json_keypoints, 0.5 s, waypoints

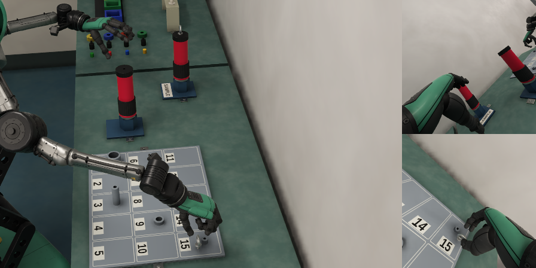R 262 -762 62, -1 0 -100, 89 -46 0, 25, tips 15 27 125, 24 66 126, 6 66 125, -10 40 67, -22 39 60. L 570 -13 156, 27 -66 -70, -26 65 -71, 96, tips 15 12 123, 21 -106 124, 4 -106 125, -12 -107 122, -28 -104 102. Base. Camera -525 -1660 1184, 54 61 -58, 75 -67 0
{"right": {"points": [263.1, -761.7, 182.0, 242.6, -751.9, 62.1, 282.2, -772.2, 62.0], "thumb": [15.3, 26.9, 124.7], "index": [23.8, 66.3, 125.6], "middle": [6.3, 66.5, 125.1], "ring": [-10.0, 40.2, 66.5], "little": [-21.7, 38.9, 59.5]}, "left": {"points": [538.6, 66.0, 240.5, 555.3, 24.4, 115.0, 585.6, -51.1, 197.6], "thumb": [15.1, 12.0, 123.1], "index": [21.1, -105.7, 124.2], "middle": [4.0, -106.2, 125.3], "ring": [-12.5, -106.9, 121.5], "little": [-28.1, -104.4, 102.2]}, "base": [0.0, 0.0, 0.000]}

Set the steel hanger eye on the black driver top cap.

{"right": {"points": [262.1, -761.9, 150.8, 241.8, -752.4, 30.8, 281.4, -772.2, 30.7], "thumb": [15.4, 27.0, 124.7], "index": [23.8, 65.5, 125.5], "middle": [6.3, 66.7, 124.9], "ring": [-10.1, 40.1, 65.9], "little": [-21.5, 38.9, 59.5]}, "left": {"points": [538.7, 66.0, 240.5, 555.4, 24.5, 115.0, 585.6, -51.1, 197.6]}, "base": [-0.1, 0.0, 0.000]}
